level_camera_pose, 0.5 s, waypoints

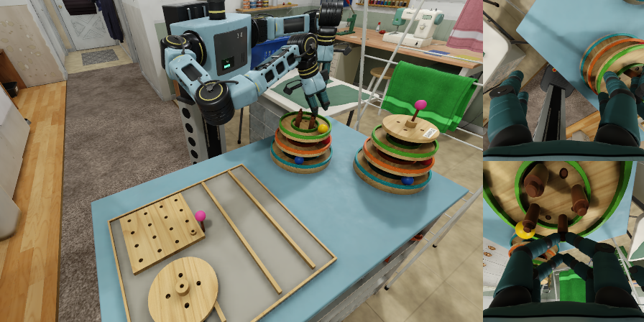R 258 369 728, 40 91 3, -6 0 100, 3, tips 18 -11 130, 19 9 130, -19 4 128, -19 -7 129. L 287 332 882, 0 100 0, -23 0 -97, 112, tips 19 66 131, 19 -66 131, -19 -66 131, -19 66 131. Base. Camera 555, -2 63 77, 100 3 0
R565592432540591503494500600003t500500500i500500500m500500500r500500500 L572583471500600500477500403112t500500500i500500500m500500500r500500500 B500500500

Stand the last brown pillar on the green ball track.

R564592432541591503494500600000t500509497i500486494m500491496r500509496 L572583470500600500477500403112
